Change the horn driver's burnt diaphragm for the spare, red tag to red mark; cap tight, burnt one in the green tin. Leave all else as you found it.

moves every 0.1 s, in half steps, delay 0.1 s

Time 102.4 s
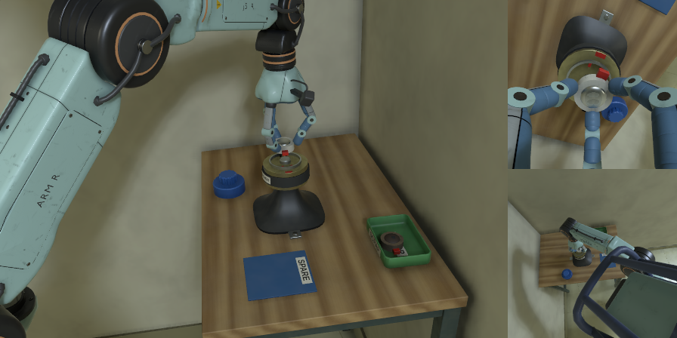C530 R507598453499600499400499500037t500474646i524514646m478513646e457524383

R501518504t500507497i492496497m508493496
Rt500506498i493497498m506494497
hold
Rm507495497
Ri494496498
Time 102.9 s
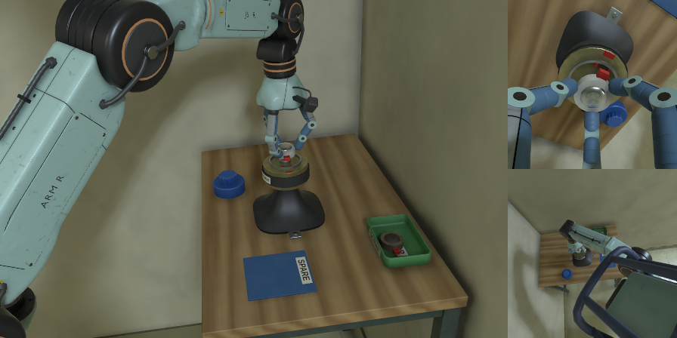C530 R507601454500600500400500496037t500474646i524514646m477512646e458526385

R500506500500502500500
R500514500502506501500
R500520500502506501500
R500520500500504500500
R500518500
R500512500
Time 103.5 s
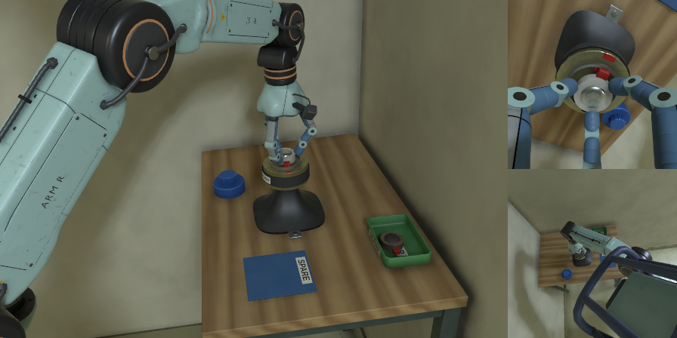C530 R507605454500600500400500499037t500474646i524514646m478512646e458526385

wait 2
Rt500505498m507496497
Rt500502499i498499499m502499499
Rt500499500i501501500m499501500
Rt500497500i503502500m497501500
R500502500t500497500m498501500
Ri502501500m498501500
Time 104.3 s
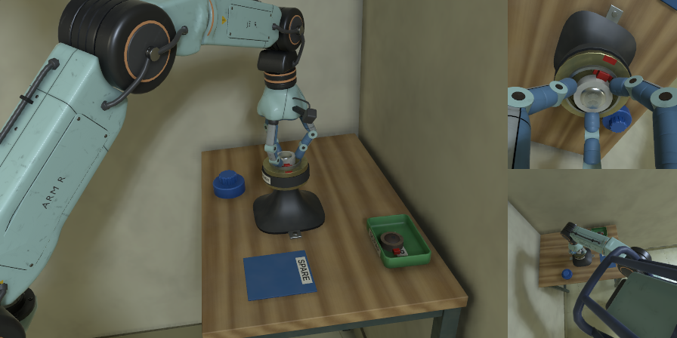C530 R507606454500600500400500499040t500473646i525515646m476513647e458527385

R500498500
R500486500t500497501i502501501
R499470502t500496501
R492452508500502500500t500498500i500499500m499501500
R479444515t500499500i500499500
